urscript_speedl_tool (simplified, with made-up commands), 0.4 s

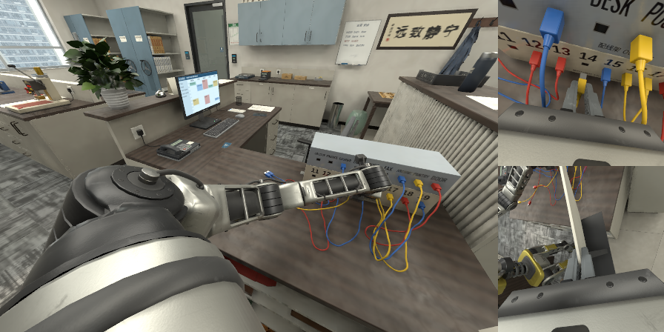R 523 174 -117, -30 82 50, 94 35 0, 4. L 378 435 455, 27 76 59, 91 0 -42, 14. Base. Head 55 35. Camera 502, 0 57 82, 100 0 0

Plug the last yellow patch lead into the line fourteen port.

right: speedl(in_tool([0.000, 0.000, 0.000, 0.00, 0.00, 0.00]), a=5)
right: rq_move(255)
left: speedl(in_tool([0.000, 0.000, 0.005, 0.01, 0.00, 0.00]), a=5)
left: rq_move(255)
set_base([0.000, 0.000, 0.000])
set_head([0.00, 0.00])
